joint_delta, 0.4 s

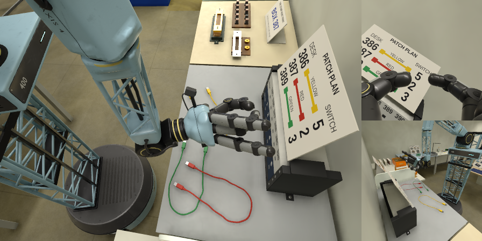R joints 29 61 2 122 -29 -104 56, 759 -213 1199, 98 1 21, -10 -86 50, 28, tips 0 -30 157, 30 125 157, 0 22 160, -30 125 157. Torso joints 758. Camera 586 -493 1625, -2 55 -83, 99 -11 -9

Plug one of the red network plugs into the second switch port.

R510538446381208517449493t500503501i500499500m500500501r500499500 T501
